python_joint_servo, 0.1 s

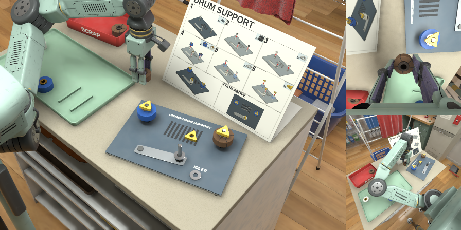R joints -45 109 64 109 62 106 4, 616 -100 119, 0 0 -100, -97 -23 0, 43. Torso joints 578. Base. Camera -75 -801 980, 52 44 -73, 65 -76 0
arm.servo_j([-0.791, 1.903, 1.121, 1.907, 1.086, 1.855, 0.076])
arm.gripper.move(0.043)
torso.move(0.578)
base.move(0.000, 0.000, 0.000)

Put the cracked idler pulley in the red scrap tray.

arm.servo_j([-0.902, 1.903, 1.152, 1.864, 1.111, 1.848, 0.249])
arm.gripper.move(0.034)
